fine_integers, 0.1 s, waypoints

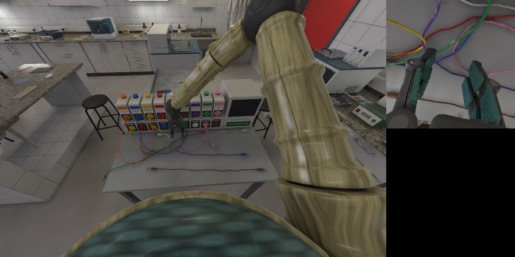R 677 60 130, 5 -1 -100, -14 -99 0, 52. Camera 129 -5 777, 67 -5 -74, -7 -100 0
67662,5953,12963,31279,-2214,781,5239

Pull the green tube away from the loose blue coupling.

67595,4969,8963,30796,-5909,255,1639
